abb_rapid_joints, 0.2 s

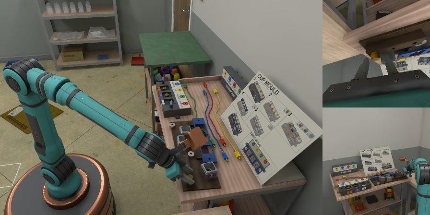R joints 19 0 110 31 34 -46, 759 -174 917, 67 7 -74, -11 99 0, 42. Camera 706 -725 1671, -8 79 -61, 99 10 0
MoveAbsJ [19.1,0.3,110.2,31.2,33.8,-45.9], vmax, fine, tool0;
g_MoveTo 41.9;

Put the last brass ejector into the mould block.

MoveAbsJ [19.1,0.4,110.6,31.4,33.5,-46.2], vmax, fine, tool0;
